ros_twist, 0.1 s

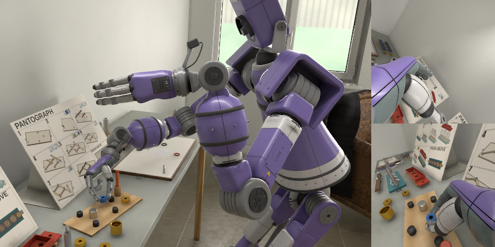R 579 68 861, -27 65 -71, 92 39 0, 6, tips 15 32 124, 15 63 125, 7 44 68, -10 40 60. L 516 243 1248, 70 -66 -28, -69 -72 -2, 96, tips 15 12 123, 21 -106 124, 4 -106 125, -13 -107 122. Base. Camera 465 1065 1422, -13 -94 -30, -99 12 4

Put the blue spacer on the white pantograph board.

right_twist: {linear: {x: -0.034, y: -0.051, z: 0.129}, angular: {x: 0.00, y: 0.00, z: 0.04}}
right_gripper: {position: 0.000}
right_thumb: {thumb_x: 0.000, thumb_y: 0.000, thumb_z: 0.000}
right_index: {index_x: 0.000, index_y: 0.000, index_z: 0.000}
right_middle: {middle_x: 0.000, middle_y: 0.000, middle_z: -0.009}
right_ring: {ring_x: 0.000, ring_y: 0.000, ring_z: 0.000}
left_twist: {linear: {x: 0.000, y: 0.000, z: 0.000}, angular: {x: 0.00, y: 0.00, z: 0.00}}
left_gripper: {position: 0.096}
left_thumb: {thumb_x: 0.000, thumb_y: 0.000, thumb_z: 0.000}
left_index: {index_x: 0.000, index_y: 0.000, index_z: 0.000}
left_middle: {middle_x: 0.000, middle_y: 0.000, middle_z: 0.000}
left_ring: {ring_x: 0.000, ring_y: 0.000, ring_z: 0.000}
cmd_vel: {linear: {x: 0.000, y: 0.000}, angular: {z: 0.00}}
